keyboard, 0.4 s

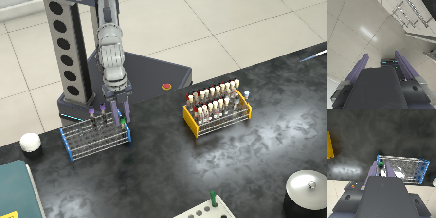R -158 1182 1098, 5 99 -10, -92 0 -40, 23. L 564 1183 1813, 0 100 0, -36 0 -93, 80. Camera 1284, -2 72 69, 100 2 0

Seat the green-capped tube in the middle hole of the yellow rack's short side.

R> d1 x23
